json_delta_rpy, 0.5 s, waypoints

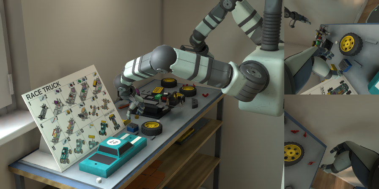R 436 -345 150, -2 -1 -100, -20 -98 1, 31, tips 13 9 104, 12 69 105, 5 36 62, -9 34 55. L 538 179 84, 22 -3 -97, 15 99 1, 51, tips 13 -8 104, 20 -71 105, 5 -71 105, -9 -33 55. Base. Camera -308 1563 772, 47 -81 -35, -87 -50 -1

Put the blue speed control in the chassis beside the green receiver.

{"right": {"position": {"x": 1.0, "y": -0.6, "z": -0.7}, "thumb": {"thumb_x": -0.2, "thumb_y": 0.1, "thumb_z": 0.0}, "index": {"index_x": 0.5, "index_y": 0.5, "index_z": 0.0}, "middle": {"middle_x": 0.0, "middle_y": 0.0, "middle_z": -0.4}, "ring": {"ring_x": 0.0, "ring_y": 0.0, "ring_z": 0.1}}, "left": {"position": {"x": 12.6, "y": -5.8, "z": 1.7}, "rotation": {"roll": 1.6, "pitch": 12.4, "yaw": -0.4}, "grip": 0.60, "thumb": {"thumb_x": 0.0, "thumb_y": -0.9, "thumb_z": 0.0}, "index": {"index_x": 0.0, "index_y": 1.7, "index_z": 0.0}, "middle": {"middle_x": 0.0, "middle_y": 1.7, "middle_z": 0.0}, "ring": {"ring_x": 0.0, "ring_y": 0.0, "ring_z": 0.1}}}
